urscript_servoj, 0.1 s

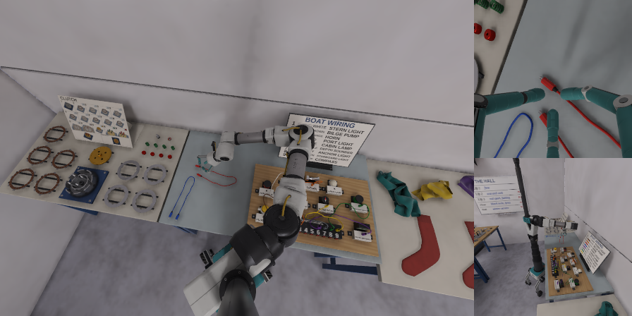R joints 77 60 -101 103 -112 37 15, 567 -173 46, 45 33 -83, -67 -49 -55, 23, tips 0 -19 200, 16 9 200, -15 9 199. Torso joints 451. Base. Camera 31 -47 1105, 38 -27 -89, -59 -81 0
servoj([1.3385, 1.0554, -1.7640, 1.8013, -1.9481, 0.6385, 0.2662])
rq_move(221)
set_thumb([0.000, -0.019, 0.200])
set_index([0.016, 0.009, 0.200])
set_middle([-0.015, 0.009, 0.199])
set_torso([0.451])
set_base([0.000, 0.000, 0.0000])

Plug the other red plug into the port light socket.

servoj([1.1892, 1.0418, -1.7120, 1.7527, -2.1728, 0.3992, 0.3901])
set_thumb([0.000, -0.018, 0.200])
set_middle([-0.016, 0.009, 0.199])
